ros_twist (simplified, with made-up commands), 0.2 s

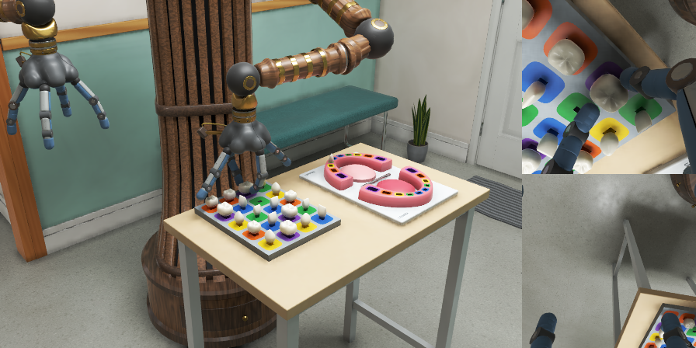R 556 -378 231, 0 0 -100, 0 100 0, 195, tips 0 -110 179, 109 0 179, 0 109 179, -109 0 179. L 586 77 49, 0 0 -100, -84 -54 0, 38, tips 0 29 179, 144 0 160, 0 -29 179, -146 0 157. Base. Camera 1859 -44 689, -89 11 -43, 13 99 -2

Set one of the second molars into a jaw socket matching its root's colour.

right_twist: {linear: {x: 0.000, y: 0.000, z: 0.000}, angular: {x: 0.00, y: 0.00, z: 0.00}}
right_gripper: {position: 0.195}
right_thumb: {thumb_x: 0.000, thumb_y: 0.000, thumb_z: 0.000}
right_index: {index_x: 0.000, index_y: 0.000, index_z: 0.000}
right_middle: {middle_x: 0.000, middle_y: 0.000, middle_z: 0.000}
right_ring: {ring_x: 0.000, ring_y: 0.000, ring_z: 0.000}
left_twist: {linear: {x: 0.001, y: 0.001, z: -0.009}, angular: {x: 0.00, y: 0.00, z: 0.00}}
left_gripper: {position: 0.029}
left_thumb: {thumb_x: 0.000, thumb_y: -0.022, thumb_z: 0.000}
left_index: {index_x: 0.000, index_y: 0.000, index_z: 0.000}
left_middle: {middle_x: 0.000, middle_y: 0.026, middle_z: 0.000}
left_ring: {ring_x: 0.000, ring_y: 0.000, ring_z: 0.000}
cmd_vel: {linear: {x: 0.000, y: 0.000}, angular: {z: 0.00}}
